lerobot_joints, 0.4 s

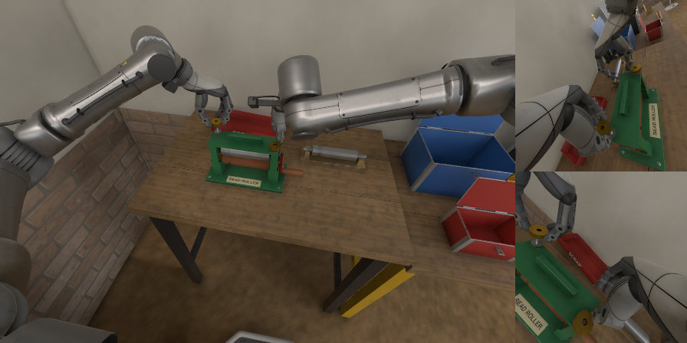R joints 94 37 -92 111 54 -70 94, 650 39 167, 0 0 -100, 99 17 0, 37, tips 15 27 133, 25 81 135, 7 81 135, -11 44 71. L joints 51 57 -34 110 80 -74 0, 658 220 184, 0 0 -100, -59 80 0, 24, tips 15 -29 134, 25 -69 135, 6 -69 135, -11 -64 132. Torso joints 674. Base. Head 9 47. Camera 135 14 571, 66 11 -74, 16 -99 0
{"right_j1.pos": 93.9, "right_j2.pos": 37.5, "right_j3.pos": -91.5, "right_j4.pos": 110.8, "right_j5.pos": 53.6, "right_j6.pos": -69.6, "right_j7.pos": 94.4, "right_grip.pos": 36, "right_thumb_x.pos": 14.8, "right_thumb_y.pos": 27.3, "right_thumb_z.pos": 133.2, "right_index_x.pos": 25.5, "right_index_y.pos": 81.0, "right_index_z.pos": 135.4, "right_middle_x.pos": 6.8, "right_middle_y.pos": 80.6, "right_middle_z.pos": 134.8, "right_ring_x.pos": -10.7, "right_ring_y.pos": 43.7, "right_ring_z.pos": 70.9, "left_j1.pos": 51.5, "left_j2.pos": 57.4, "left_j3.pos": -33.6, "left_j4.pos": 109.8, "left_j5.pos": 80.2, "left_j6.pos": -73.8, "left_j7.pos": 0.3, "left_grip.pos": 24, "left_thumb_x.pos": 15.0, "left_thumb_y.pos": -28.6, "left_thumb_z.pos": 133.7, "left_index_x.pos": 24.5, "left_index_y.pos": -68.9, "left_index_z.pos": 135.3, "left_middle_x.pos": 6.5, "left_middle_y.pos": -69.4, "left_middle_z.pos": 135.5, "left_ring_x.pos": -11.2, "left_ring_y.pos": -64.0, "left_ring_z.pos": 131.5, "t1.pos": 674.0, "forward.pos": 0.0, "left.pos": 0.0, "turn_left.pos": 0.0, "pan.pos": 9.4, "tilt.pos": 47.5}

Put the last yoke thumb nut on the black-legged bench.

{"right_j1.pos": 94.3, "right_j2.pos": 34.6, "right_j3.pos": -91.0, "right_j4.pos": 109.1, "right_j5.pos": 53.9, "right_j6.pos": -70.7, "right_j7.pos": 95.3, "right_grip.pos": 44, "right_thumb_x.pos": 13.3, "right_thumb_y.pos": 18.5, "right_thumb_z.pos": 134.2, "right_index_x.pos": 25.5, "right_index_y.pos": 80.6, "right_index_z.pos": 135.5, "right_middle_x.pos": 6.9, "right_middle_y.pos": 81.4, "right_middle_z.pos": 134.6, "right_ring_x.pos": -11.0, "right_ring_y.pos": 43.6, "right_ring_z.pos": 70.8, "left_j1.pos": 51.5, "left_j2.pos": 57.5, "left_j3.pos": -33.6, "left_j4.pos": 109.9, "left_j5.pos": 80.2, "left_j6.pos": -73.9, "left_j7.pos": 0.4, "left_grip.pos": 9, "left_thumb_x.pos": 14.0, "left_thumb_y.pos": -40.6, "left_thumb_z.pos": 130.7, "left_index_x.pos": 23.7, "left_index_y.pos": -61.5, "left_index_z.pos": 133.0, "left_middle_x.pos": 6.3, "left_middle_y.pos": -64.7, "left_middle_z.pos": 133.9, "left_ring_x.pos": -11.2, "left_ring_y.pos": -64.4, "left_ring_z.pos": 131.5, "t1.pos": 673.9, "forward.pos": 0.0, "left.pos": 0.0, "turn_left.pos": 0.0, "pan.pos": 9.4, "tilt.pos": 47.5}
